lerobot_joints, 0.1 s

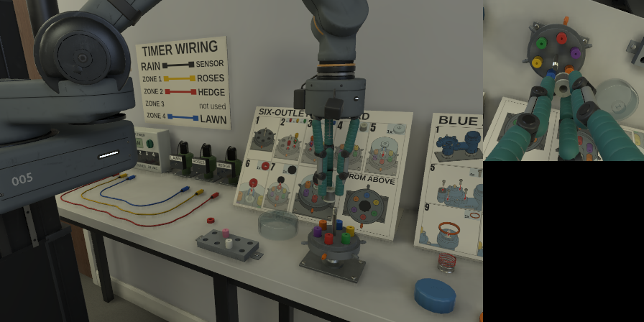R joints -25 -26 38 100 -13 49 -111, 442 365 160, -1 -1 -100, -52 -86 1, 20. Torso joints 824. Base. Camera 614 -211 388, -52 81 -28, 85 53 -4
{"j1.pos": -25.2, "j2.pos": -26.0, "j3.pos": 38.2, "j4.pos": 100.2, "j5.pos": -12.8, "j6.pos": 49.2, "j7.pos": -110.8, "grip.pos": 16, "t1.pos": 824.2, "forward.pos": 0.0, "left.pos": 0.0, "turn_left.pos": 0.0}

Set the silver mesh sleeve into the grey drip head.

{"j1.pos": -25.1, "j2.pos": -25.3, "j3.pos": 38.5, "j4.pos": 98.2, "j5.pos": -14.2, "j6.pos": 51.1, "j7.pos": -112.4, "grip.pos": 14, "t1.pos": 824.2, "forward.pos": 0.0, "left.pos": 0.0, "turn_left.pos": 0.0}
